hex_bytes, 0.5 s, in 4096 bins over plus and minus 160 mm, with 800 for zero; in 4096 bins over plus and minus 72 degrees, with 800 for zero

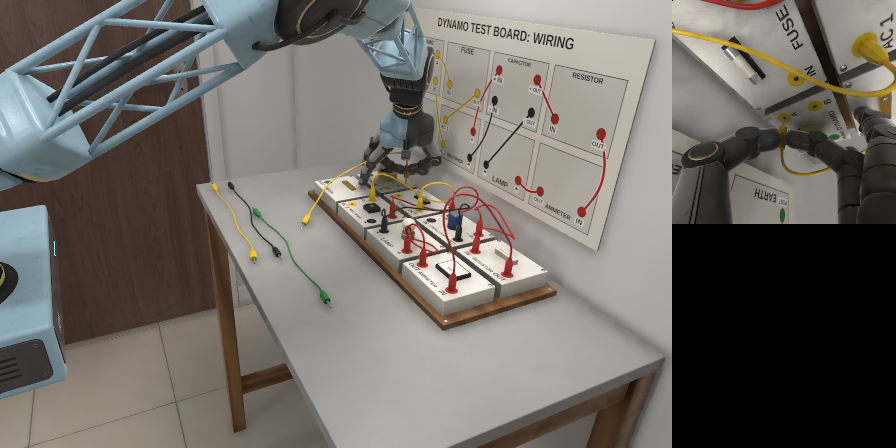R 162 424 1094, 9 91 41, -98 2 18, 4, tips 0 -16 158, 30 94 176, 0 11 161, -30 95 176. Camera 503, 0 46 89, 100 0 0

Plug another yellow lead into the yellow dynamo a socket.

81080087D7F87F7804FFF80081A7F58008008008007DF7EC8007FD80F
